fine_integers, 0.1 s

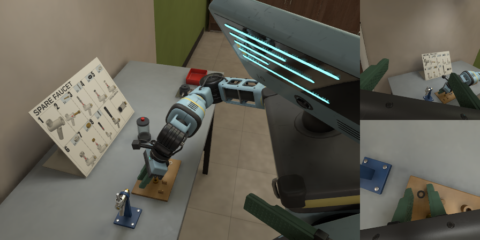R 516 -125 38, 47 20 -86, 39 -92 0, 26. L 284 326 537, 80 -60 -7, -60 -79 -14, 110. Base. Camera 309 472 795, 10 -78 -62, -99 -14 1
51595,-12495,3822,-28739,-5802,-7854,2574,28399,32623,53748,19218,-7974,18800,11000,0,0,0

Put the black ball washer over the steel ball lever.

51594,-12495,3522,-28740,-5803,-7867,2574,28400,32631,53749,19216,-7972,18798,11000,-3,-5,0
